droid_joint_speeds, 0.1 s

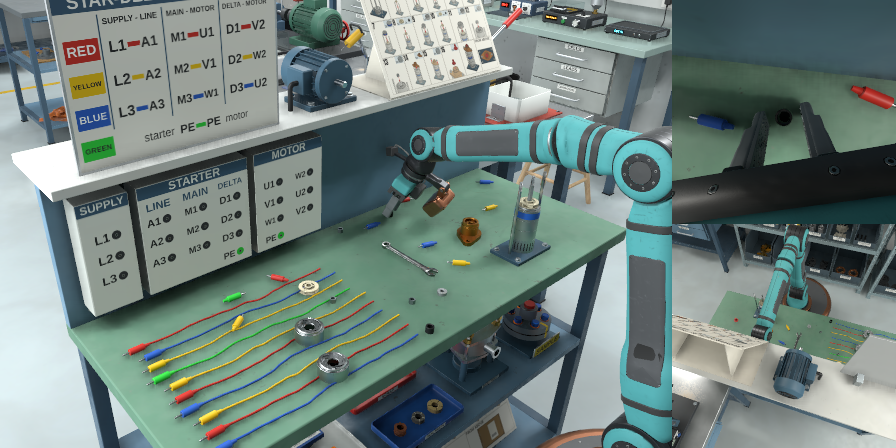R joints -2 8 101 12 48 153, 814 66 22, 39 17 -91, 40 -92 0, 35. Base. Camera -304 1097 811, 70 -53 -48, -60 -80 2

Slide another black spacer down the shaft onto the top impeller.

[0.00, 0.00, 0.00, 0.00, 0.00, 0.00, 0.68, 0.000, 0.000, 0.00]
